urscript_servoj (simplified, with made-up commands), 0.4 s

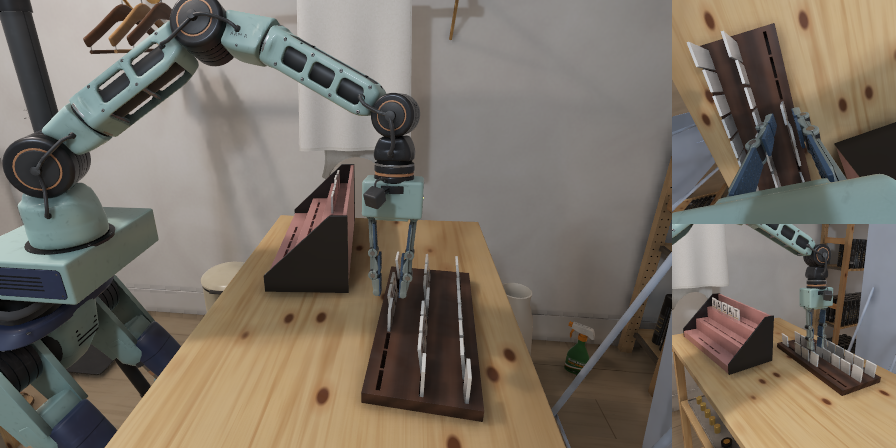R joints -22 51 -33 74 21 62 83, 632 -5 105, 0 -12 -99, -100 6 0, 31. Torso joints 334. Base. Camera 647 -647 482, -15 91 -38, 99 15 -3
servoj([-0.3814, 0.8875, -0.5797, 1.2917, 0.3606, 1.0820, 1.4408])
rq_move(198)
set_torso([0.334])
set_base([0.000, 0.000, 0.0000])

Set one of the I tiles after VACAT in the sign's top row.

servoj([-0.3808, 0.8974, -0.5762, 1.3062, 0.3676, 1.0520, 1.4474])
set_base([0.000, 0.000, -0.0001])
